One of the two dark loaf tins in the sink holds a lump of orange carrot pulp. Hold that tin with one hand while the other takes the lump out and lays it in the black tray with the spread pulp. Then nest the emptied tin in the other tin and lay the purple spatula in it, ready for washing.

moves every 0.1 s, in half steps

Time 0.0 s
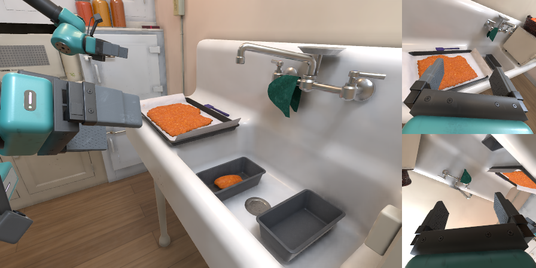C526 R474529315572534561433557548094 L430516458598518501504485401094

R500500500500500500460 L500500500500500500466
R505504504498498499460 L500500500527506501500
R510510510497494498460 L500500500568514501500
R520520523492486494460 L500500500597518500500
R531528535489478488500 L500500500605520499500
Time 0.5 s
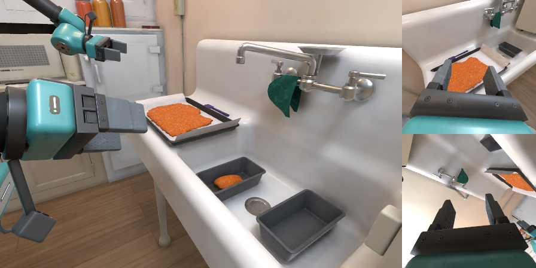C526 R476531318569534564432560542063 L430516458598519501496528404066

R539536541487474487500 L500500500604520501500
R542538544486474486500 L500500500604520501500
R542542546484472485500 L500500500607522500500
R542542546484472485500 L500500500606520502500
R542542546484472485500 L508506496582518503500
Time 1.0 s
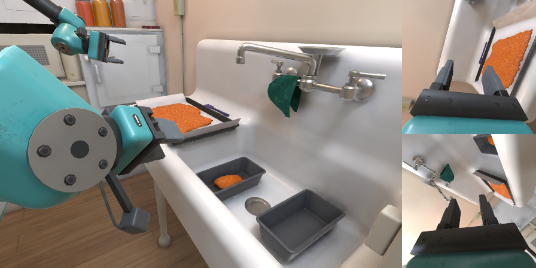C526 R488543331555535576434574513041 L430516458598519501482596480060

R542540546484472485500 L518514486541516509500
R544542545483470486500 L540528473519516518500
R544542545484470488500 L560538456514518524500
R544542545486472486500 L575548447514520527500
R542542544484472485500 L579552442517520526500
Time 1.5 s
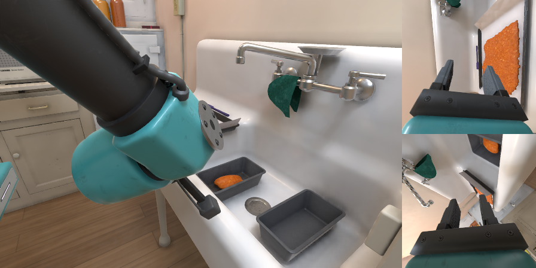C526 R500554343538541583445582485041 L444525448592538490463593503060

R542542544484474485500 L579552442519520525500
R542542544484472485489 L580550441519520525500
R542542544484472488500 L580544441521520522500
R542540544484472488500 L581536437524520519500
R542540544484474485500 L581528434522520515500
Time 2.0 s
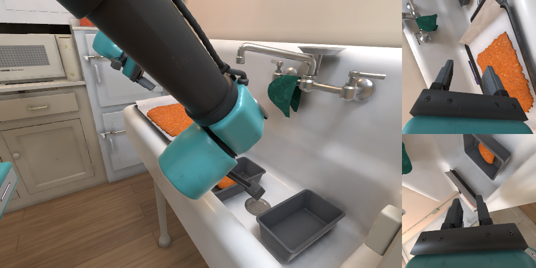C526 R512565355521549584464584460030 L466537431580558483448580529060

R542542544484472485500 L583520431521520512500
R542544544484472485500 L583518431520520511500
R542542541484474485500 L582516429518522509500
R543544542484472485500 L583518431518522512500
R543542542484472485500 L580518431520522513500
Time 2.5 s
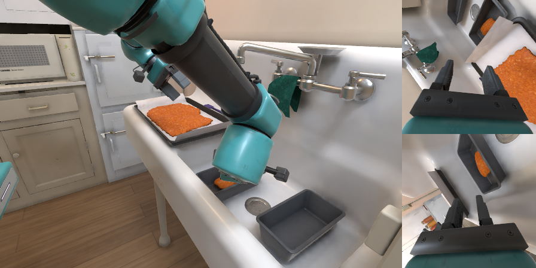C526 R523577367507560580489580441030 L489542412569569479448567553060

R544544545484472485500 L582522432522520515500
R543542542484472485500 L578524437523518516500
R543544542484472485500 L574536449526516518500
R546544542484472485500 L565552463529512518500
R545544543486474486500 L557570479532510518500
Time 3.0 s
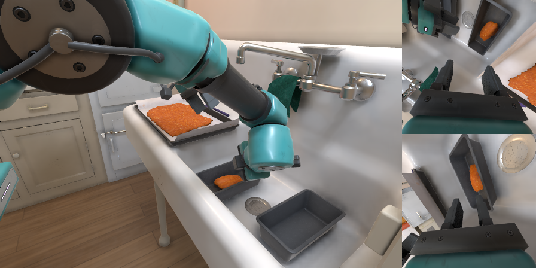C526 R535589378496571570517570431030 L509552398554583488449544574060

R545542543484472485500 L551582490534510519500
R543542539484474485500 L544586496532508518500
R541540538486474486500 L542584498530508514500
R534532532489480488500 L534566499525508510500
R525524523492486491500 L524546499519506508500
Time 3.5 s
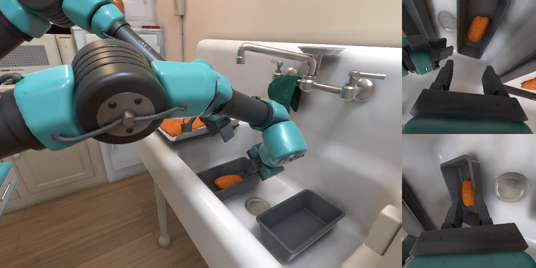C526 R546599388490580559540557429030 L520572397542591508451515586060

R514512511495492496500 L513524500513502503500
L504510501506500502500
hold
hold
L500502500500500500497
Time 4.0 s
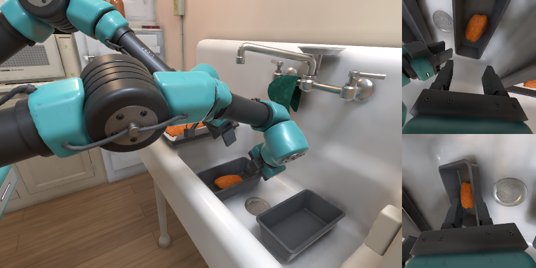C526 R547600389489581558542556429030 L521574397540591512451510587060

L505510504
R500502503 L508522506500498503500
R501510506 L514540508501498506500
R503520510501500498500 L518552509501498506500
R506534515 L517562508499498504500
